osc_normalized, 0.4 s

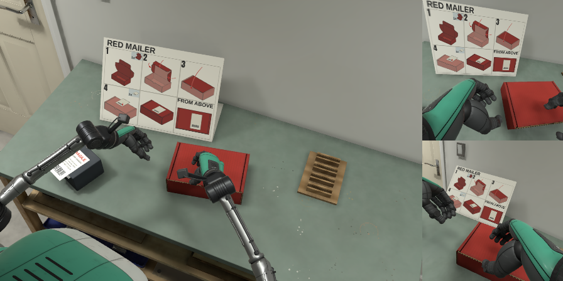R 619 13 134, 10 46 -88, 96 20 22, 46, tips 14 16 124, 21 77 126, 4 77 125, -13 78 122, -28 80 109. L 624 173 144, 7 -66 -75, -91 -36 23, 32, tips 15 -23 125, 21 -70 125, 4 -71 125, -12 -71 122, -28 -73 110. Base. Camera -111 -309 1280, 59 22 -78, 38 -93 3

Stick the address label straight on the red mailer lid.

[-0.001, -0.001, -0.001, -0.001, 0.005, 0.000, 0.03, 0.000, 0.000, 0.000, 0.000, 0.000, 0.000, 0.000, 0.000, 0.000, 0.000, 0.000, 0.000, 0.000, 0.000, 0.000, 0.000, 0.000, 0.000, 0.000, 0.000, 0.000, 0.33, 0.000, 0.000, 0.000, 0.000, 0.000, 0.000, 0.000, 0.000, 0.000, 0.000, 0.000, 0.000, 0.000, 0.000, 0.000, 0.224, -0.282, 0.077]
